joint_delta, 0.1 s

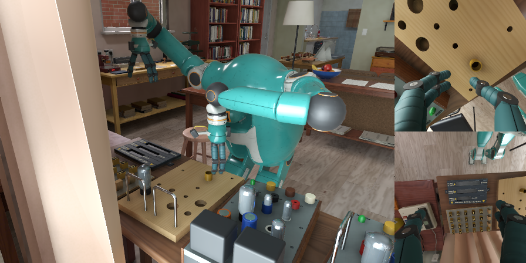R joints 19 128 37 110 133 -99 -46, 363 -299 320, 0 0 -100, 0 100 0, 126, tips 0 -75 146, 12 74 147, -12 74 147. L joints 106 60 -70 125 -89 92 -45, 406 116 87, 3 4 -100, -68 -73 -5, 34, tips 0 26 145, 12 -25 146, -12 -25 146. Torso joints 386. Base. Camera 1058 604 520, -70 -61 -36, -66 75 1

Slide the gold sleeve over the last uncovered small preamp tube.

R500500500500500500501500 L499443487492477497552501t500500500i500499500m500500500 B500500500
